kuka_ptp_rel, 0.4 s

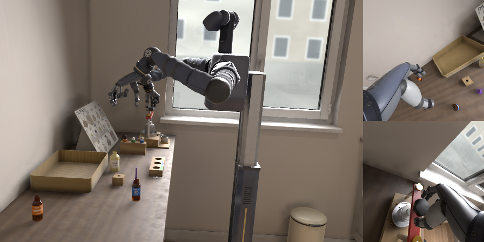R joints 87 67 -104 103 67 -106 150, 440 -459 237, 0 0 -100, -39 -92 0, 57, tips 15 10 124, 24 83 125, 6 82 125, -10 40 63, -21 39 58. L joints 60 80 -42 119 72 -79 36, 491 371 413, 0 0 -100, -100 0 0, 73, tips 15 -3 125, 24 -91 126, 7 -91 125, -10 -40 66, -22 -39 59. Torso joints 891. Base. Camera 298 1838 682, -3 -98 -22, -100 1 6

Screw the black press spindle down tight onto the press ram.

R: PTP_REL {A1 -0.47, A2 14.06, A3 -1.73, A4 14.87, A5 -21.61, A6 22.35, A7 -40.01}
R: SET_ring({ring_x 0.0, ring_y -0.2, ring_z 2.5})
L: PTP_REL {A1 -0.02, A2 -0.11, A3 -0.04, A4 -0.22, A5 -0.04, A6 0.03, A7 -0.13}
L: GRIP(73.5)
